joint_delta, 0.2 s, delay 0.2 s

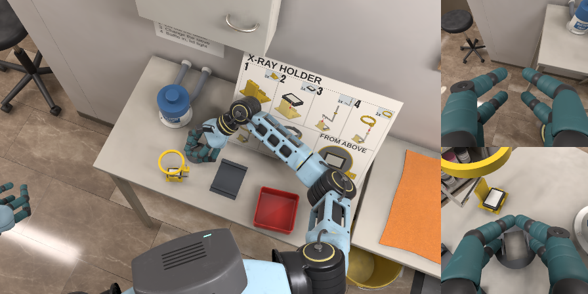R joints 46 30 -50 81 -89 75 -157, 501 -46 35, -10 69 -72, 99 14 0, 0, tips 18 -5 131, 19 7 131, -19 29 131, -19 -27 131. L joints 63 125 -74 133 -65 26 -113, 411 400 196, 72 -26 -64, -34 -94 0, 18, tips 19 17 131, 19 -17 131, -19 -17 131, -19 17 131. Torso joints 723. Base. Camera 1 -20 1252, 38 -8 -92, -20 -98 0

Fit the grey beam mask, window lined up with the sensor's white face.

R508504503510503508512500t500503499i500495499m500494500r500505499 L500500500500500500500501t500500500i500500500m500500500r500501500 B500500500
